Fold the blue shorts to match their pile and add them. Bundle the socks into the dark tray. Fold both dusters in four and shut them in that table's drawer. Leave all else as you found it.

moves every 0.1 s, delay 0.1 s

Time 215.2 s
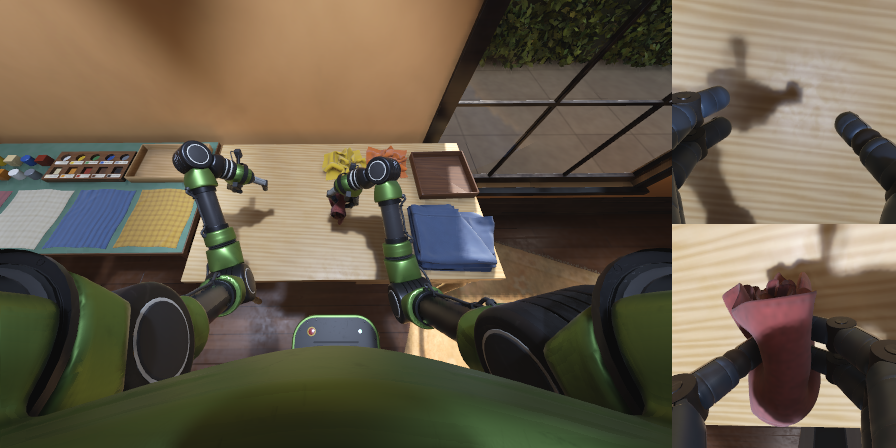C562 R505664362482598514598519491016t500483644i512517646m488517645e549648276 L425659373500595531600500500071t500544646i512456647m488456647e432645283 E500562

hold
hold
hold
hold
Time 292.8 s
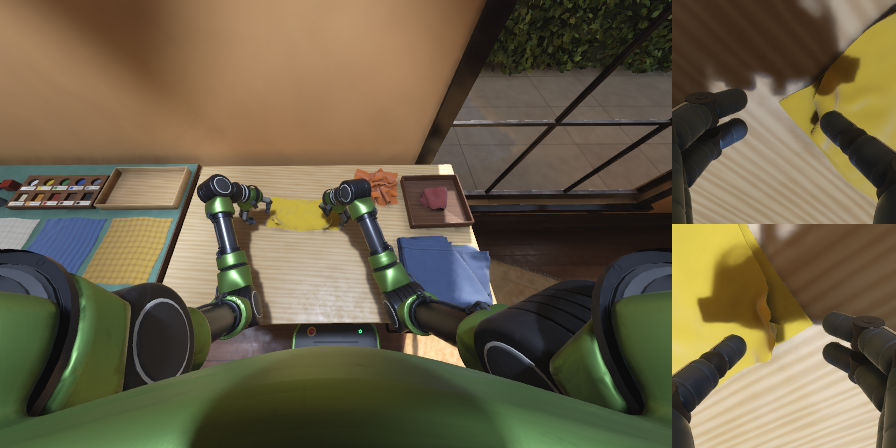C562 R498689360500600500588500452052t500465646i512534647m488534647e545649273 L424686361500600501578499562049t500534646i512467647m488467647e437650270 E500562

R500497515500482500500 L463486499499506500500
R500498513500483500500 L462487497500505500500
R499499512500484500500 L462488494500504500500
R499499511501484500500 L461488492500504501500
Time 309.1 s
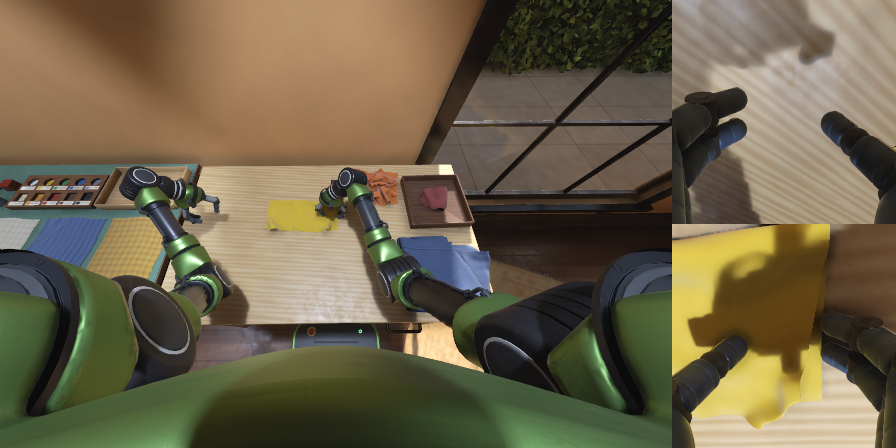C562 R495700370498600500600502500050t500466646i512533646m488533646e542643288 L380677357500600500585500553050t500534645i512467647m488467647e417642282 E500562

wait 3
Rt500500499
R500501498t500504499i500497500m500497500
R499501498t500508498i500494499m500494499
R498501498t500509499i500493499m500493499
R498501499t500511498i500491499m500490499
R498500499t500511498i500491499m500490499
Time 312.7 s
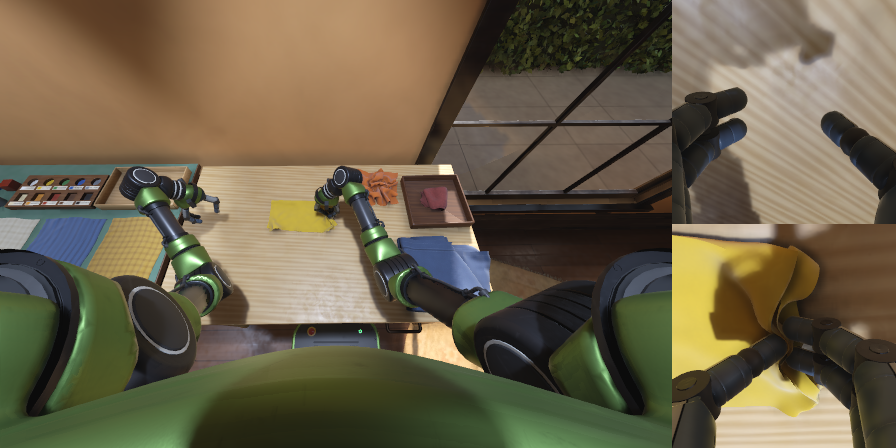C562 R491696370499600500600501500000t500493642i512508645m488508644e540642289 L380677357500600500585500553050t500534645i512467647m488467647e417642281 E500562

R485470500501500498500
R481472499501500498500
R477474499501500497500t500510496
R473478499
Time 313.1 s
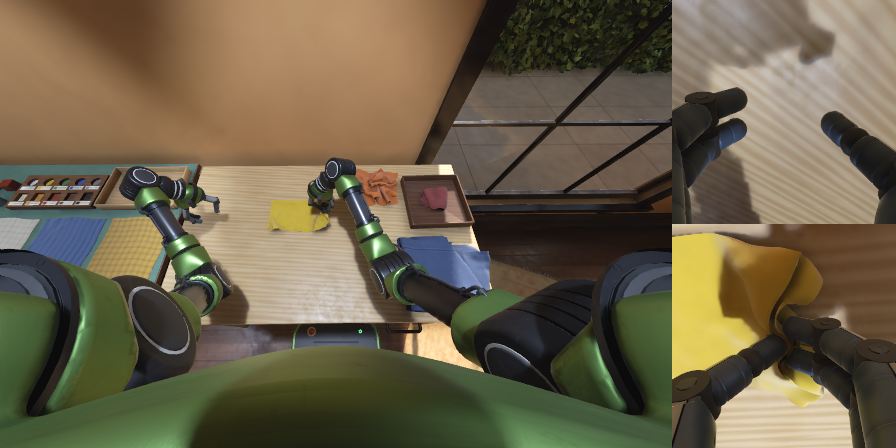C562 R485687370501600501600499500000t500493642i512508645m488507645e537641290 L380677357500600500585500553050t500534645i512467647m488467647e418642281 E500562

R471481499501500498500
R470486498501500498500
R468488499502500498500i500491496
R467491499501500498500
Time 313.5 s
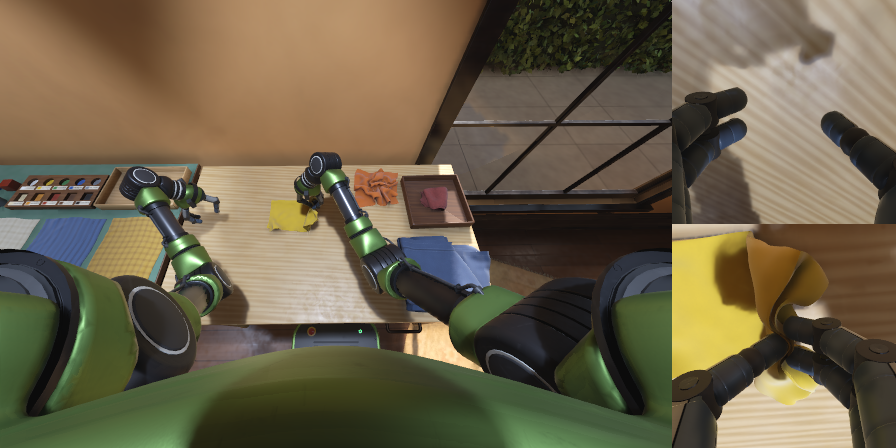C562 R475681370504600502600496500000t500493643i512508645m488508645e532638293 L380677357500600500585500553050t500534645i512467647m488467647e418642281 E500562

R466494500502500498500
R467498500501500498500
R466502499502500498500
R467506499501500498500
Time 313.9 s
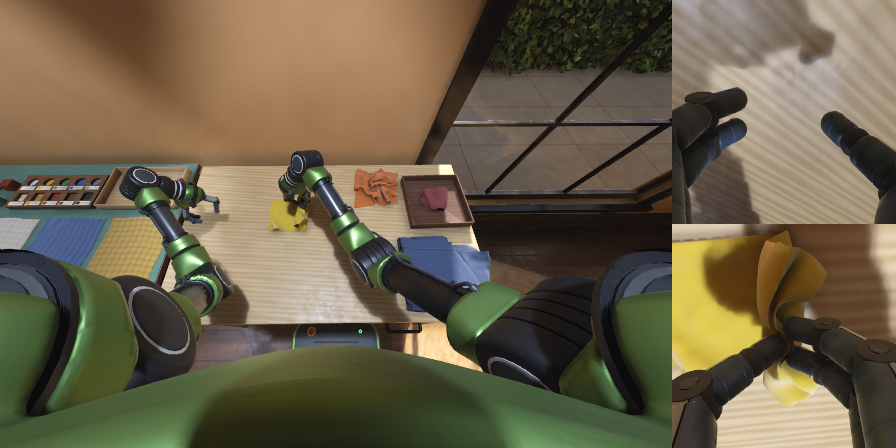C562 R463680370507600504600493500000t500494643i512508645m488508645e525633296 L380677357500600500585500553050t500534645i512467647m488467647e418642281 E500562

R468511499501500498500
R470513500502500498500
R472516499
R475519499502500499500
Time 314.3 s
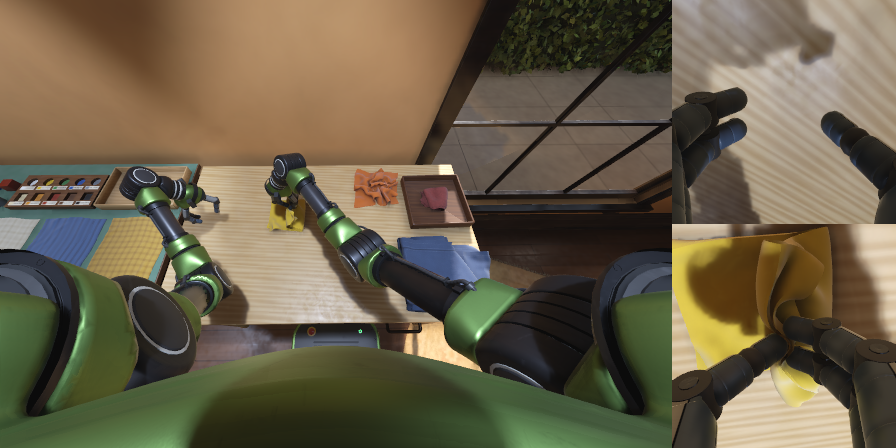C562 R452684370510599505599490500000t500494643i512508645m488508645e517628298 L380677357500600500585500553050t500534645i512467647m488467647e418642281 E500562

R477522500502500499500
R481522500
R486520499
R492515499501499500500
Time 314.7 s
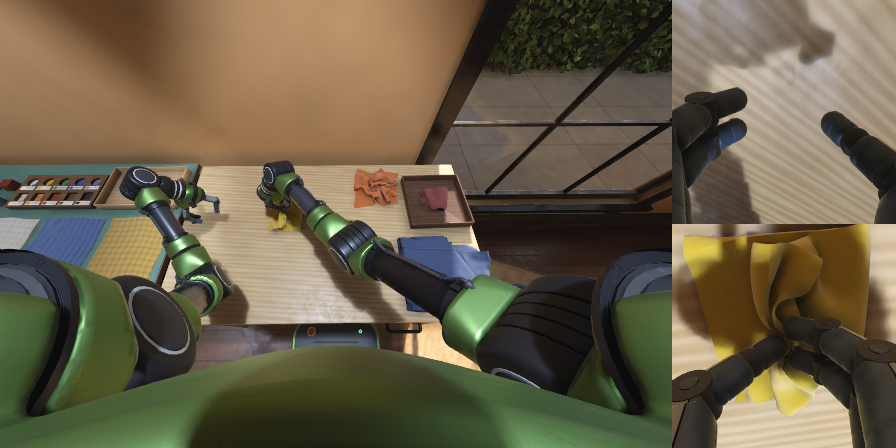C562 R444691371512599506599488500000t500494643i512508645m488508645e511622301 L380677357500600500585500553050t500534645i512467647m488467647e418642281 E500562

hold
R500502499
hold
hold
hold
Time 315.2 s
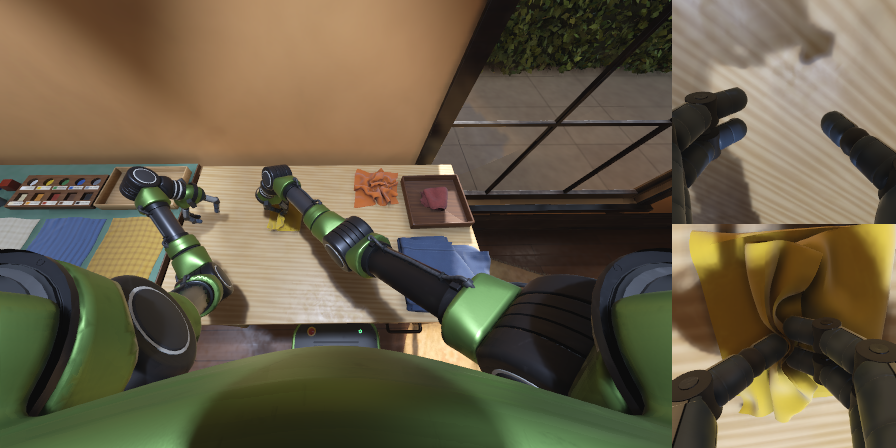C562 R443694371512599507599488501000t500494643i512508645m488508645e509619302 L380677356500600500585500553050t500534645i512467647m488467647e418642281 E500562

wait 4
R500499499501500501500t500507496i500494497m500494497
R498499498502500501500t500494500i500505500m500505500
R497500498502500502500t500480502i500518501m500518501
R497500498503500502500t500476503i500522502m500522502
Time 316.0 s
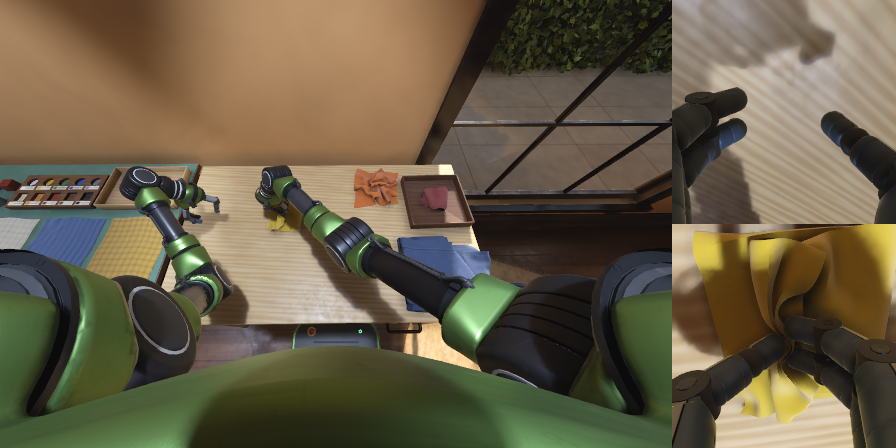C562 R442694371511599508599489500001t500492642i512510645m488509645e509620302 L380677356500600500585500553050t500534645i512467647m488467647e418642281 E500562

R497500499t500479503m500519502
R497500498503500502500t500489501
R497501498502500502500t500496500i500504500
R497501498502500503500
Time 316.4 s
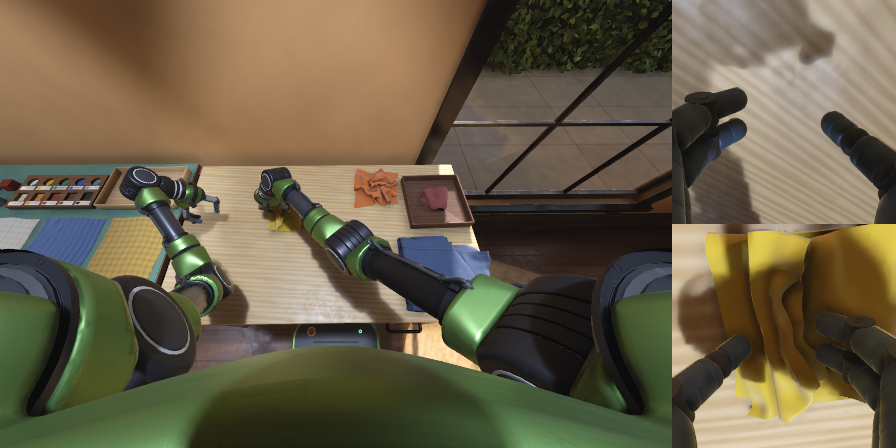C562 R440695371509599511600491500044t500469646i512530647m488530647e509621301 L380677357500600500585500553050t500534645i512467647m488467647e418642281 E500562

R496500499502500502500
R496500499503500502500
R496500499503500502500
R496500498503499503500
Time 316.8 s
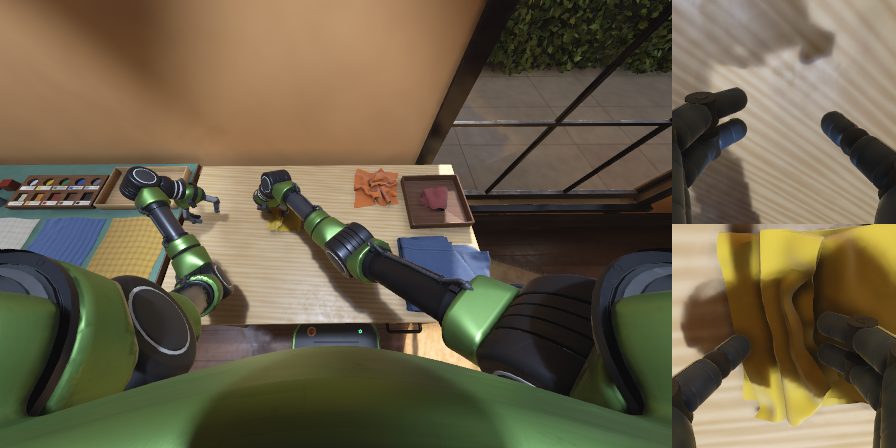C562 R439695371507599514600493500045t500468645i512530647m488530647e509622299 L380677357500600500585500553050t500534645i512467647m488467647e418642281 E500562

R495500498502499503500
R493500498502500503500
R488500498503500504500
R484500498503500506500
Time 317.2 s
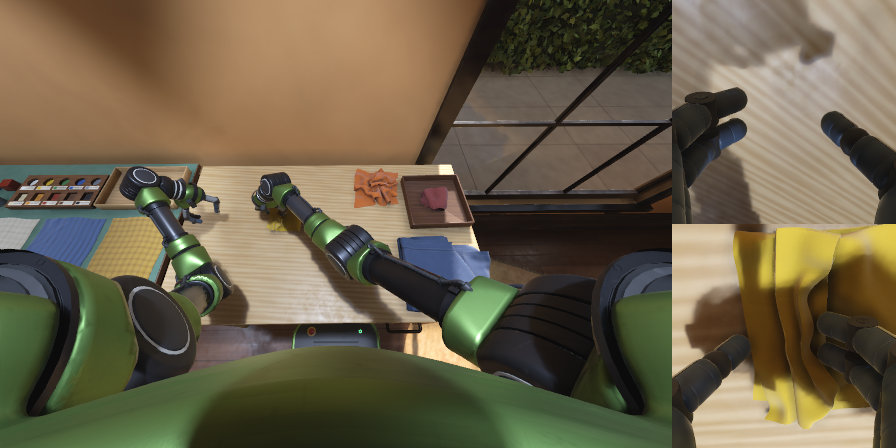C562 R436696371503599516600497500045t500468645i512530647m488530647e509623298 L380677357500600500585500553050t500534645i512467647m488467647e418642281 E500562

R481499497504500507500
R480499497504500507500
R479499497504500507500
R478498497503500507500
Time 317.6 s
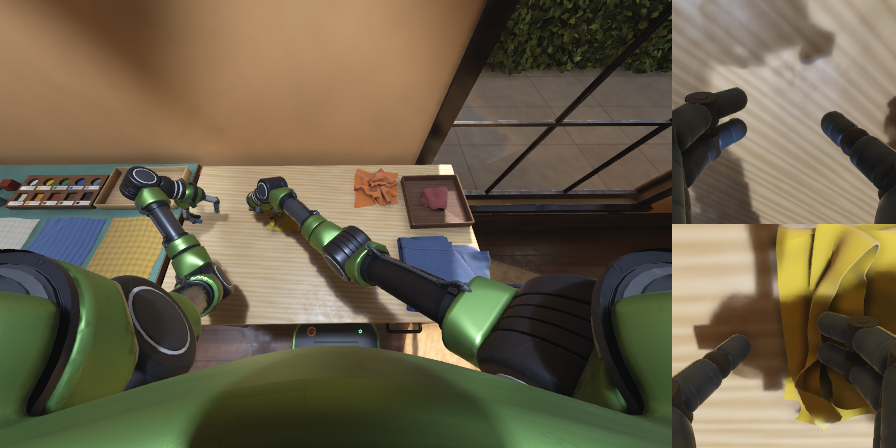C562 R429696370496598521600504500045t500468645i512530647m488530647e508622298 L380677357500600500585500553050t500534645i512467647m488467647e418642281 E500562

R479497497503500508500
R483497497503501507500
R490495496501502505500
R496489496499504502500
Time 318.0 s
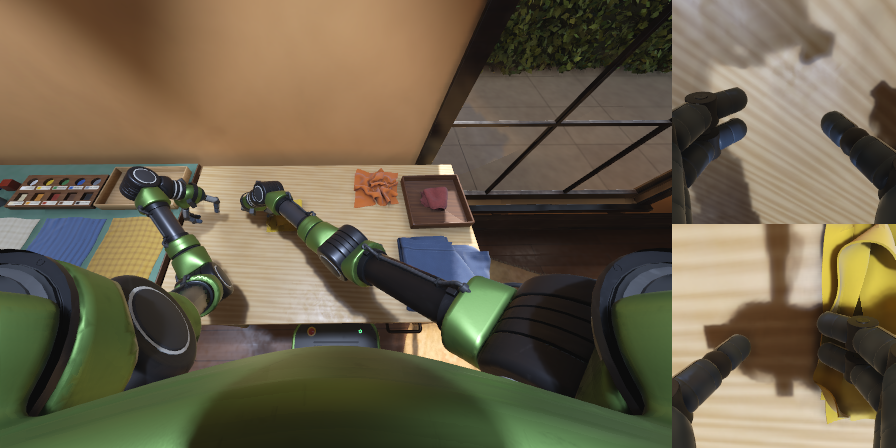C562 R422695370488596524599512500045t500468645i512530647m488531647e506621297 L380677357500600500585500553050t500534645i512467647m488467647e418642281 E500562

R500483496498505500500
R501478495497505500500
R502478495498504500500
R502481496498503499500
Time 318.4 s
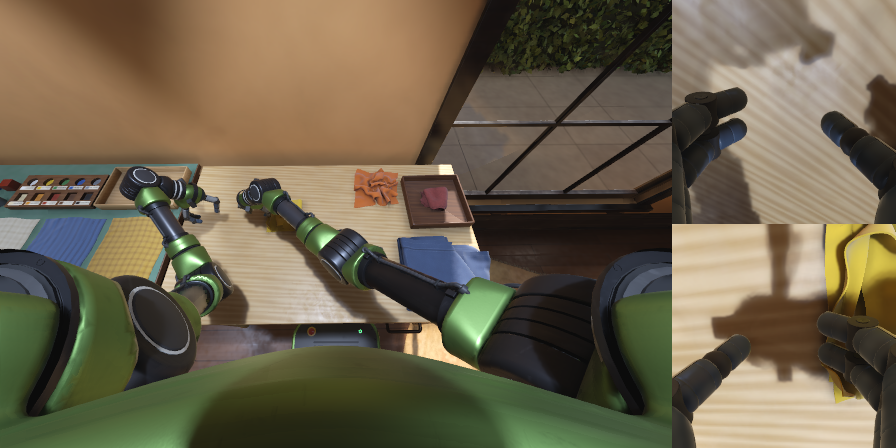C562 R421690369489597522599513494045t500468645i512530647m488531647e506622296 L380677357500600500585500553050t500534645i512467647m488467647e418642281 E500562

R502488497499502499500
hold
hold
hold
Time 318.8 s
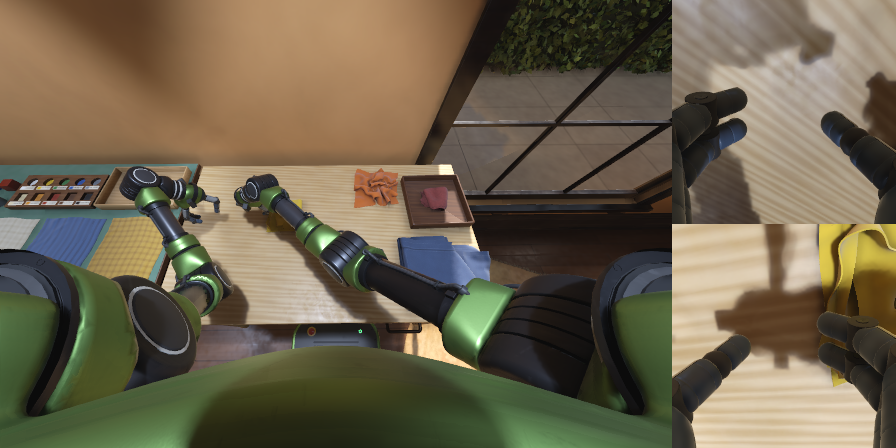C562 R422686368490597521599512492045t500468645i512530647m488531647e507624295 L380677357500600500585500553050t500534645i512467647m488467647e418642281 E500562

R510492499499501500500t500501500i500499500m500499500
R521486500498503499500t500501500
R536478502496505498500t500505499i500496499m500496499
R547475503495506497500t500502500i500498500m500497500
R555477503494507498500t500505499i500496499m500496499
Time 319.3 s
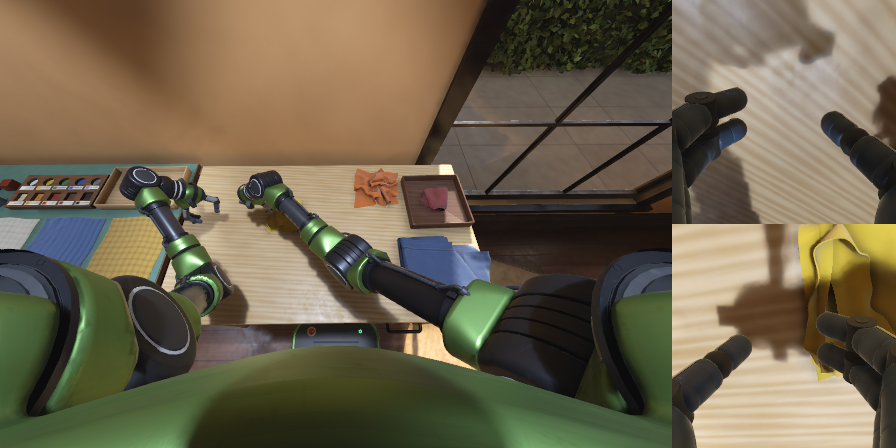C562 R427683368491598519599511489043t500470645i512529647m488530647e511627293 L381677357500600500585500553050t500534645i512467647m488467647e418642281 E500562

R559484504494507498500t500499500i500500501m500501500
R561490505495508498500t500500501i500499500m500500501
R561494505496509498500m500500501
R562496506496509499500
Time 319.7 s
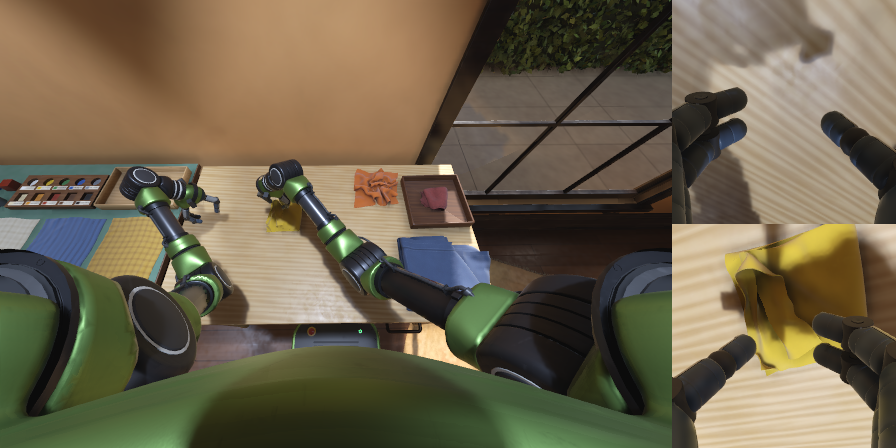C562 R446676370495599513598508480039t500472645i512528647m488528646e520634292 L380677357500600500585500553050t500534645i512467647m488467647e418642281 E500562

R563496506496509499500t500501500i500499500
R564496507496509499500
R564497507496509499500m500499500
R564497508496509499500
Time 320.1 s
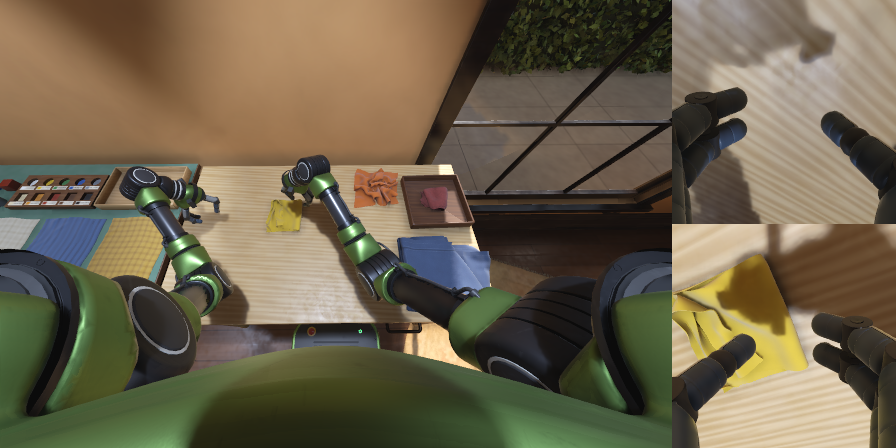C562 R468675372497600509595506469038t500472646i512527647m488527647e530639289 L380677357500600500585500553050t500534645i512467647m488467647e418642281 E500562

R564498508496509499500t500501500
R564498509497509499500
R564499509497509499500t500501500i500499500m500498500
R564498509497509499500m500499500
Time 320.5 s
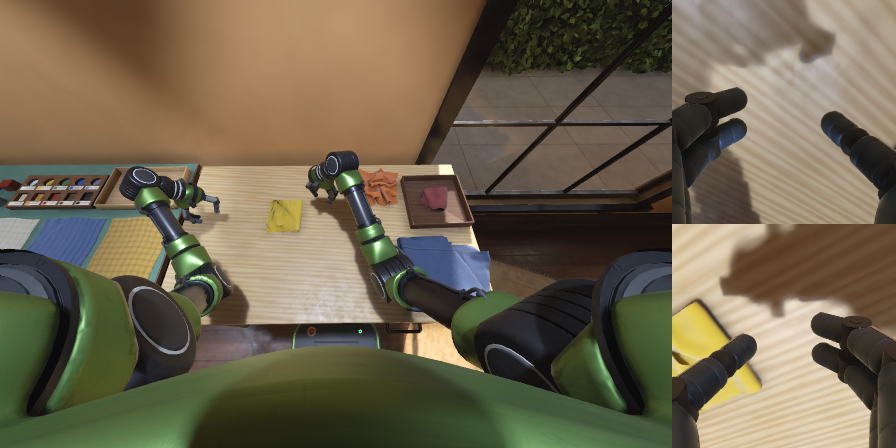C562 R489675375498600505591504459037t500473646i512526647m488526647e539642288 L380677357500600500585500553050t500534645i512467647m488467647e418642281 E500562

R563499509496509499500
R563499509497509499500
R562500509498510499500t500501500
R562503509499510499500
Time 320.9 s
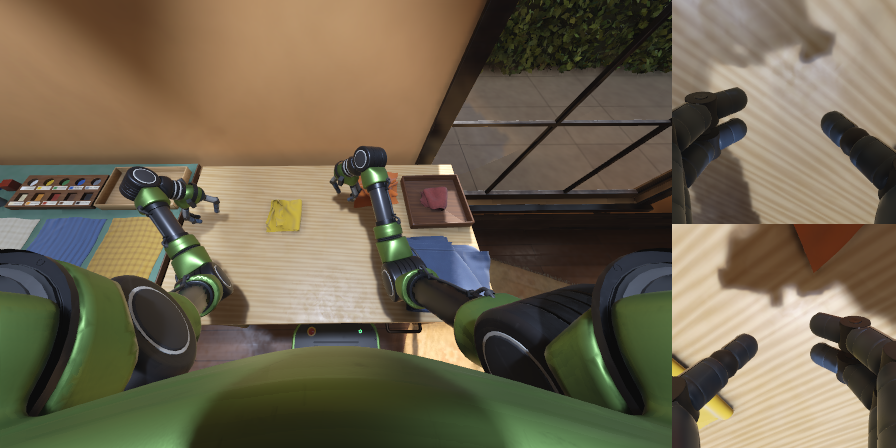C562 R511674379499600501586502449036t500473646i512526647m488525647e546643288 L380677357500600500585500553050t500534645i512467647m488467647e417642281 E500562

R561507510499509499500
R561511511500509499500
R561514511500509500500i500499500m500499500
R561516512500509500500
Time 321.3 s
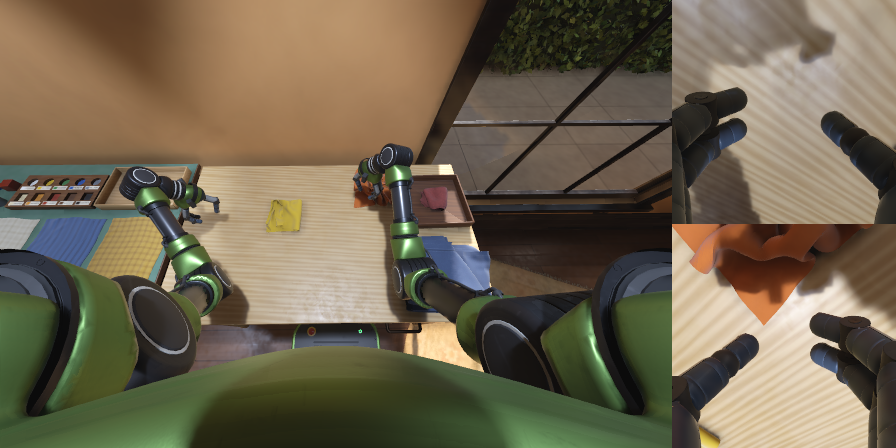C562 R532677382500600500580500440035t500474646i512526647m488525647e552643288 L380677357500600500585500553050t500534645i512467647m488467647e417642281 E500562

R559517512500509500500
R550515510500508499500
R539512507501506499500
R523507504
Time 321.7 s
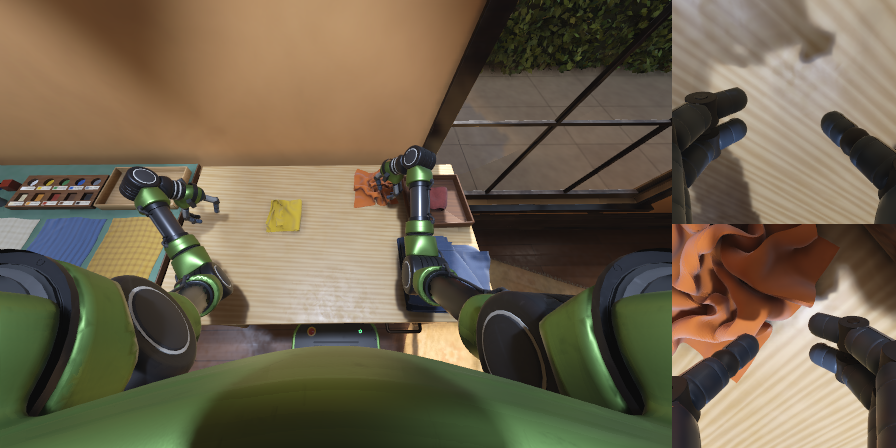C562 R551682387499600500573500432034t500474646i512525647m488525647e558643290 L380677357500600500585500553050t500534645i512467647m488467647e417642281 E500562

R511503501
R504500500500501500500
hold
hold
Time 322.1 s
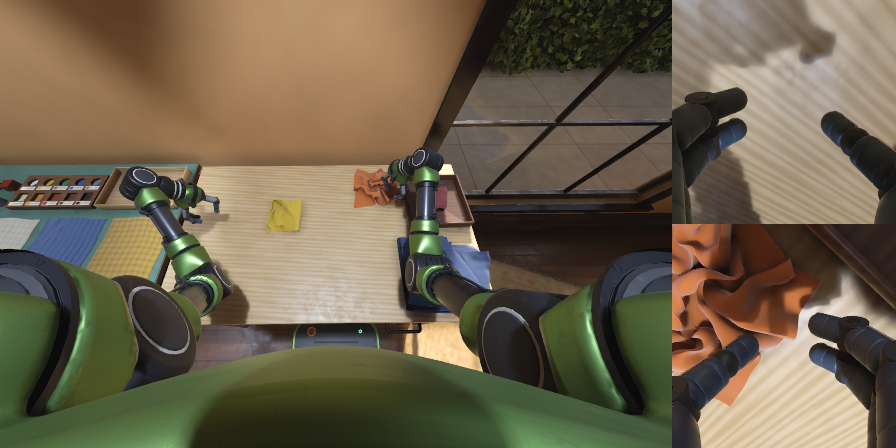C562 R557684388500600500571500430034t500474646i512525647m488525647e560642290 L380677357500600500585500553050t500534645i512467647m488467647e417642281 E500562

hold
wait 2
R499500499
hold
hold
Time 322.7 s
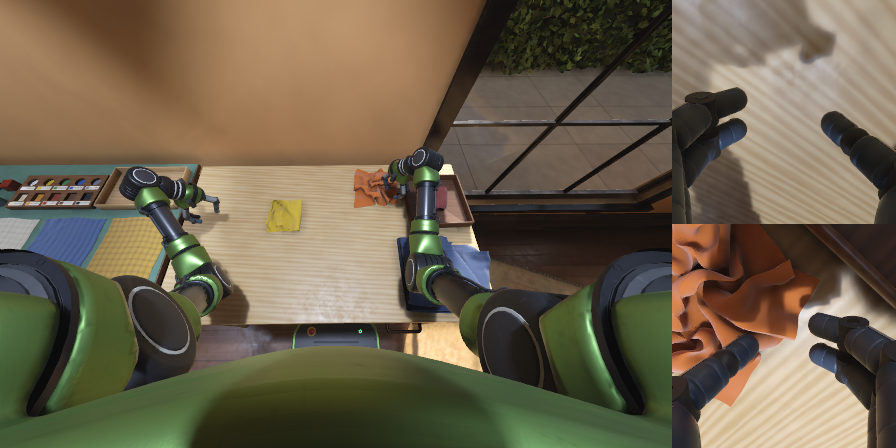C562 R557684388500600500571500429034t500474646i512525647m488525647e560642291 L380677357500600500585500553050t500534645i512467647m488467647e417642281 E500562

hold
L508499500500501500500t500501500i500499500m500499500
R501499499 L516499501500503501500t500503500i500497500m500497500
L527500502499506502500
L535500503499508503500t500504500i500496500m500496500
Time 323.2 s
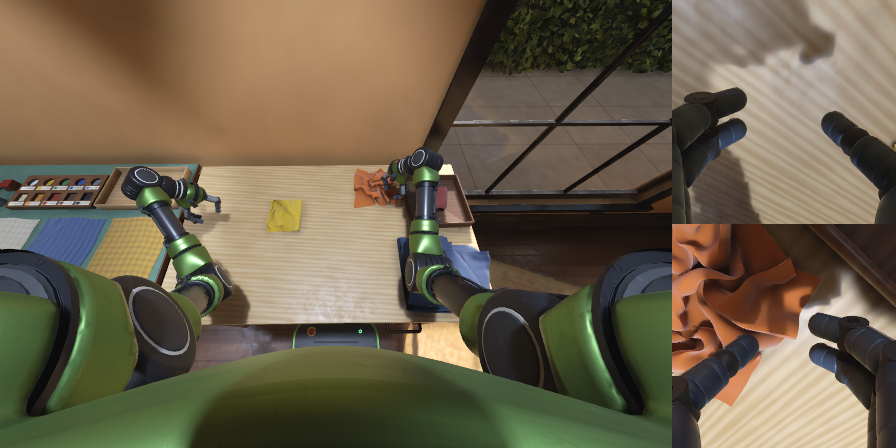C562 R557684388500600500571500429034t500474646i512525647m488525647e560642290 L382677357500600500586500552052t500535645i512467647m488466647e418642281 E500562

L540501504499509503500i500496500m500496500
L542501504499509503500t500504500i500496500m500496500
L542503504499509503500t500504500i500496500m500496500
L542503505499509503500t500504500i500496500m500496500
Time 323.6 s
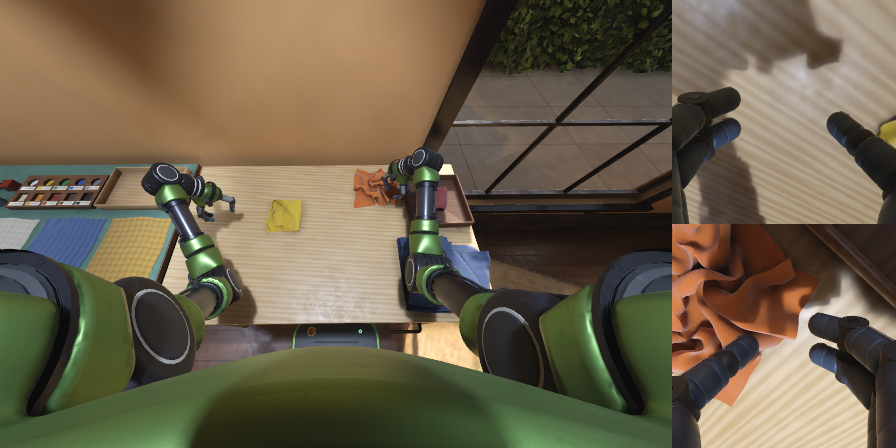C562 R557684388500600500571500429034t500474646i512525647m488525647e560642290 L394678358496600499590504543060t500539645i512462647m488462646e424644280 E500562

L542504505499509503500t500504500i500496500m500496500
L541504505499509503500t500504500i500496500m500496500
L541504505499509503500t500504500i500496500m500496500
L541505504499510503500t500503500i500496500m500496500
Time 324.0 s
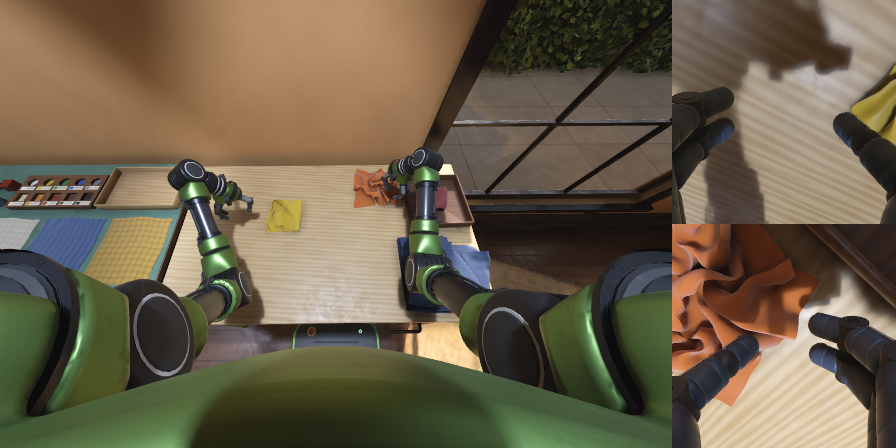C562 R557684388500600500571500429034t500474646i512525647m488525647e560642291 L409679360492600498594509533068t500543645i512458647m488458647e430646280 E500562

L540506504499510503500t500504500i500496500m500496500
L540506505499509502500i500496500m500496500
L541506505499509502500
L542507506499510501500
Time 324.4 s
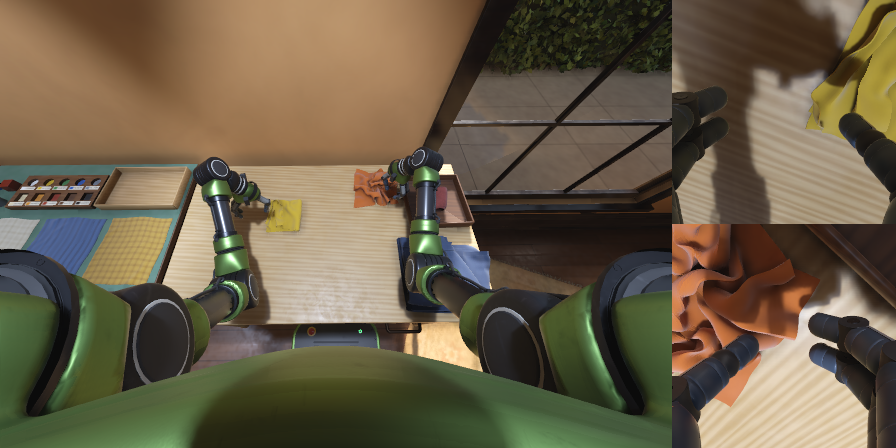C562 R557684388500600500571500429034t500474646i512525647m488525647e560642291 L422681362488599498597513522077t500548645i512454647m488454647e435647280 E500562

L542509506500511501500
L541512506500511500500
L533518503500509500500
L523523501500507499500
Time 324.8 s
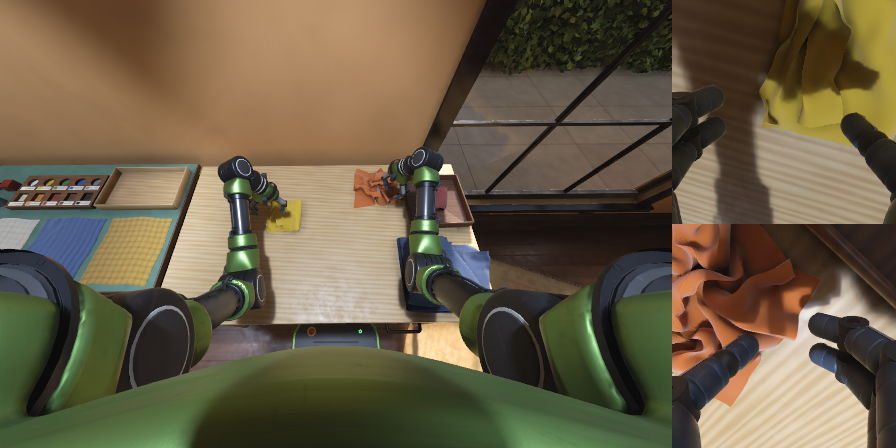C562 R557684388500600500571500429034t500474646i512525647m488525647e560642290 L437684365486599498598514510079t500548645i512452647m488452647e440647280 E500562

L513525500
L506523499
L499518499
L494512499501500500500
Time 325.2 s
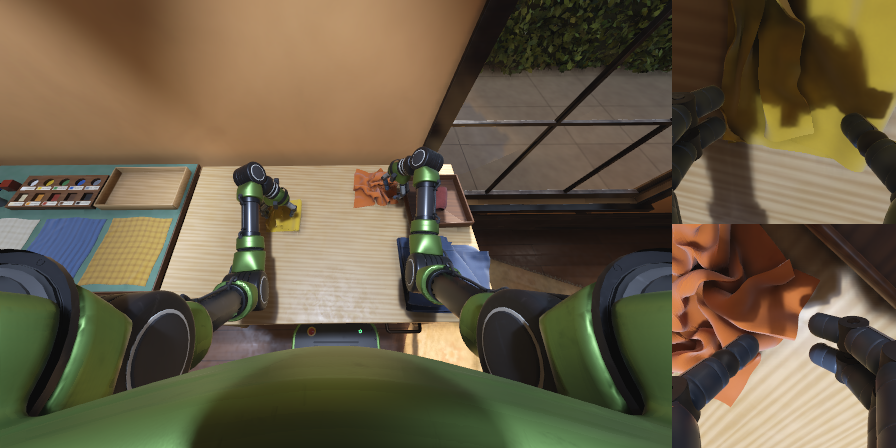C562 R557684388500600500571500429034t500474646i512525647m488525647e560642290 L443693365486599499599514503079t500548645i512452647m488452647e441647280 E500562

L488507499
L484503499
L481501499
L480500498
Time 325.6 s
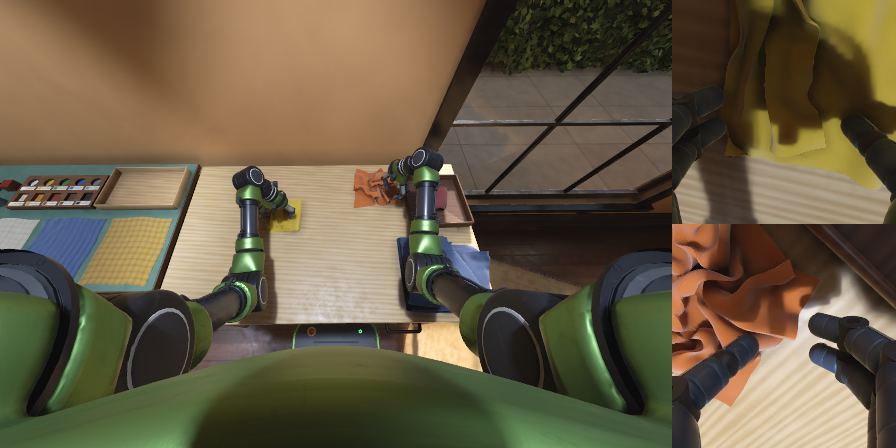C562 R557684388500600500571500429034t500474646i512525647m488525647e560642290 L440696365486599499599514504079t500548645i512452647m488452647e440647279 E500562

L479500498
L478499498
L478499498
L478499498
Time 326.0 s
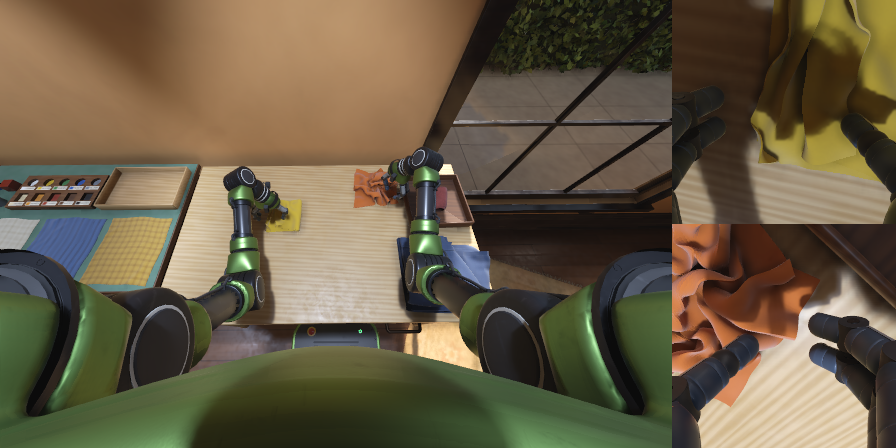C562 R557684388500600500571500429034t500474646i512525647m488525647e560642290 L432696365486599500599514503079t500548645i512452647m488452647e438647280 E500562

L479499498
L478499498
L479498498
L478498498
